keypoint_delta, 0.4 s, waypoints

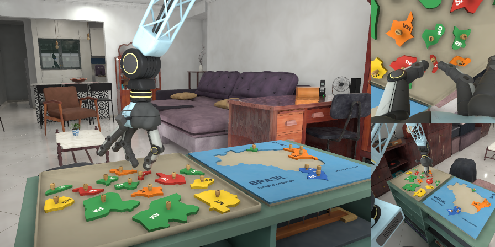R -132 265 809, -4 100 2, -88 -5 48, 20, tips 0 -23 176, 30 125 157, 0 21 178, -30 123 159. Base. Camera 326, 0 19 98, 100 1 0

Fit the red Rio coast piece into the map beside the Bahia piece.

R498522499499500501498500501t500500500i500500501m500500500r500503497 B500500500
